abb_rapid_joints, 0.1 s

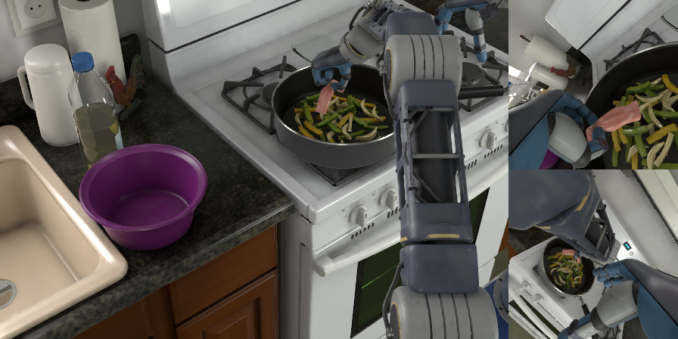R joints 19 -16 -7 122 20 42 -37, 531 -240 1298, 0 0 -100, 100 0 0, 81, tips 13 -10 103, 18 89 104, 3 90 105, -11 90 102. L joints -38 54 -2 60 -40 56 85, 796 -201 1080, 0 0 -100, -88 -47 0, 0, tips 14 -29 90, 16 -43 91, 6 -38 53, -9 -36 47. Torso joints 641. Camera -104 625 1932, 61 -43 -66, -59 -80 -3
T_ROB_R: MoveAbsJ [19.2,-16.5,-6.5,121.9,20.2,42.3,-37.1], vmax, fine, tool0;
T_ROB_R: g_MoveTo 80.6;
T_ROB_R: Set_thumb [12.5,-10.3,103.3];
T_ROB_R: Set_index [17.8,89.0,104.3];
T_ROB_R: Set_middle [3.3,89.6,105.3];
T_ROB_R: Set_ring [-10.6,89.9,102.2];
T_ROB_L: MoveAbsJ [-37.9,53.8,-1.6,60.1,-39.6,55.7,85.0], vmax, fine, tool0;
T_ROB_L: g_MoveTo 0.0;
T_ROB_L: Set_thumb [13.6,-28.8,90.4];
T_ROB_L: Set_index [16.2,-42.6,90.6];
T_ROB_L: Set_middle [5.8,-37.8,53.0];
T_ROB_L: Set_ring [-8.7,-36.3,46.8];
Set_torso [640.9];

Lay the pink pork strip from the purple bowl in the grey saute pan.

T_ROB_L: MoveAbsJ [-39.8,58.0,-2.1,56.9,-39.6,55.8,87.2], vmax, fine, tool0;
T_ROB_L: Set_thumb [15.3,-35.1,87.2];
T_ROB_L: Set_index [17.1,-37.3,87.6];
T_ROB_L: Set_middle [5.8,-38.0,53.1];
T_ROB_L: Set_ring [-8.7,-36.2,47.0];
